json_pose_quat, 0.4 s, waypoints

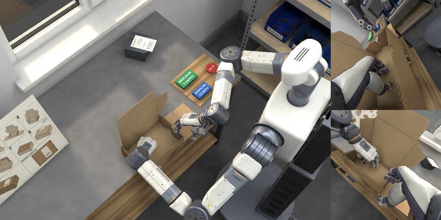R 378 209 907, -2 26 -97, 100 9 0, 57, tips 14 11 125, 21 83 125, 4 83 125, -12 84 122, -27 86 109. L 487 340 818, 23 -2 -97, -7 100 -3, 30, tips 15 -24 124, 21 -69 125, 4 -70 125, -12 -70 121, -27 -72 109. Base. Camera 8 929 2538, 27 -41 -87, -82 -57 1
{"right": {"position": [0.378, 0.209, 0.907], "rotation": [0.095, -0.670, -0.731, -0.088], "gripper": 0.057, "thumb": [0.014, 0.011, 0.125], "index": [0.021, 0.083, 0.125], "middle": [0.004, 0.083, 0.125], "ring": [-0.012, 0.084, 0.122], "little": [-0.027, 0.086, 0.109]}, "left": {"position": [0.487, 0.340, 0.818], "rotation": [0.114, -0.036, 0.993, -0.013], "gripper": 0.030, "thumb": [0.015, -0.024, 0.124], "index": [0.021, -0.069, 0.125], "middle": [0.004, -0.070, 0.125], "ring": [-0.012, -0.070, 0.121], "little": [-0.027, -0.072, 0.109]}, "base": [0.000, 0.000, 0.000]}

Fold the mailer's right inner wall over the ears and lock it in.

{"right": {"position": [0.383, 0.185, 0.899], "rotation": [0.066, -0.640, -0.757, -0.113], "thumb": [0.014, 0.012, 0.125], "middle": [0.004, 0.084, 0.125], "little": [-0.028, 0.085, 0.109]}, "left": {"position": [0.485, 0.338, 0.814], "rotation": [0.103, -0.037, 0.994, -0.025], "gripper": 0.019, "thumb": [0.029, -0.035, 0.122], "index": [0.021, -0.070, 0.125], "little": [-0.028, -0.072, 0.109]}}
